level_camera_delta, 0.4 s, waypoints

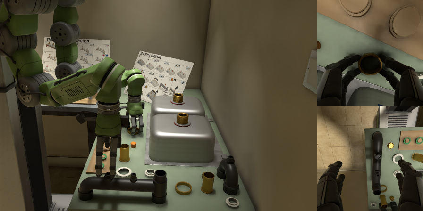R -120 461 692, 0 100 0, -2 0 100, 126, tips 18 -74 147, 18 74 147, -18 74 147, -18 -74 147. L -86 623 1181, 0 100 0, -39 0 92, 44, tips 19 30 146, 18 -30 146, -18 -29 146, -18 30 146. Base. Camera 637, 2 38 92, 100 -5 0

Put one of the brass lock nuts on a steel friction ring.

R500500500 L503458502500475500485t500487497i500519495m500519495r500482495 B500500500
